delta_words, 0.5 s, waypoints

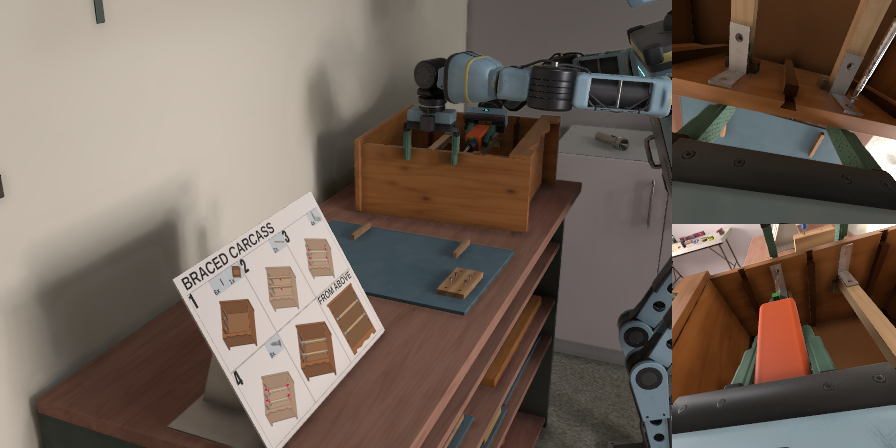R 360 577 2068, -38 39 -84, -91 0 41, 42. L 221 574 1917, -1 100 -1, 91 1 -41, 110. Base. Camera 750, -1 36 93, 100 2 0

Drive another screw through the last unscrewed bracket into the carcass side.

R left 1 up 2 near 2 tipaway 0 close 10 L right 0 tipaway 0 B500500500
